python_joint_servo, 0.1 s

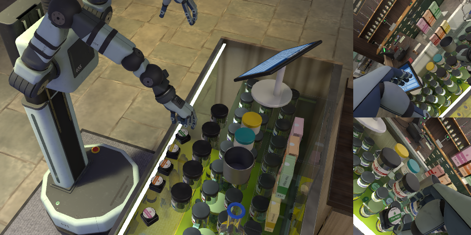R joints 153 -11 4 102 0 -13 12, 575 -130 77, 1 -1 -100, 100 -2 1, 34, tips 12 7 105, 12 71 105, 5 37 62, -9 34 55. L joints 167 -5 43 65 60 -56 -21, 486 34 348, 0 0 -100, -100 0 0, 81, tips 13 10 103, 18 -89 104, 3 -89 105, -11 -90 102. Torso joints 706. Camera 874 -913 975, -26 64 -72, 93 38 0
right.servo_j([2.666, -0.189, 0.077, 1.772, 0.006, -0.229, 0.212])
right.gripper.move(0.034)
right.move_thumb(0.012, 0.007, 0.105)
right.move_index(0.012, 0.071, 0.105)
right.move_middle(0.005, 0.037, 0.062)
right.move_ring(-0.009, 0.034, 0.055)
left.servo_j([2.907, -0.094, 0.754, 1.140, 1.043, -0.976, -0.366])
left.gripper.move(0.081)
left.move_thumb(0.013, 0.010, 0.103)
left.move_index(0.018, -0.089, 0.104)
left.move_middle(0.003, -0.089, 0.105)
left.move_ring(-0.011, -0.090, 0.102)
torso.move(0.706)

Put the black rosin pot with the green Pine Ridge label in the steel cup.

right.servo_j([2.644, -0.191, 0.075, 1.780, 0.008, -0.200, 0.214])
right.move_middle(0.006, 0.037, 0.062)
right.move_ring(-0.009, 0.034, 0.056)
